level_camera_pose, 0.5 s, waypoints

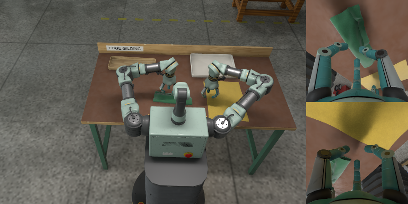R 378 1264 1126, 0 100 0, -7 0 -100, 43, tips 0 -29 146, 26 15 147, -25 15 147. L 113 1259 1166, 1 100 8, 7 -8 99, 37, tips 0 14 146, 28 -17 146, -28 -16 147. Base. Camera 1360, 0 77 64, 100 -1 0
R594816532500600500493500400043t500500500i500500500m500500500 L528815542501600508507492599037t500500500i500500500m500500500 B500500500

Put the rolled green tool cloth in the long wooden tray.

R595816532500600500493500400043m500501500 Lt500499500m500500499
